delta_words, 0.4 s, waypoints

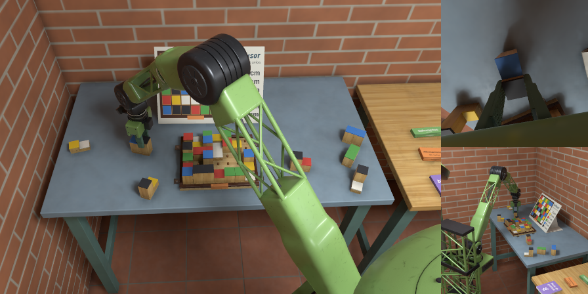R -276 1023 925, 0 100 0, 26 0 96, 34. Base. Camera 1074, 0 75 66, 100 -1 0

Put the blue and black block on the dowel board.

R right 17 up 71 near 5 cw 8 close 34 B500500500
